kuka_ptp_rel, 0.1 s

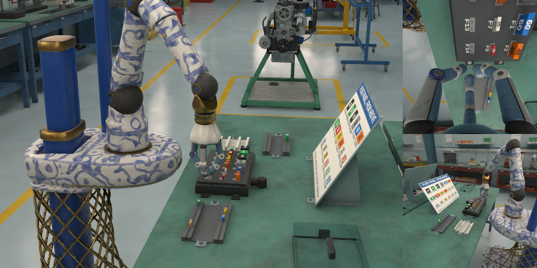R joints 45 15 12 125 -3 41 -1, 359 -196 79, 1 1 -100, 87 -49 0, 13, tips 0 -15 147, 13 8 146, -12 7 146. Torso joints 525. Base. Camera 630 -1707 705, -18 93 -32, 98 18 -1

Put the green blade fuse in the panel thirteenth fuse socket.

PTP_REL {A1 1.60, A2 1.99, A3 -0.85, A4 -2.45, A5 -0.08, A6 0.47, A7 -2.48}
GRIP(15.0)
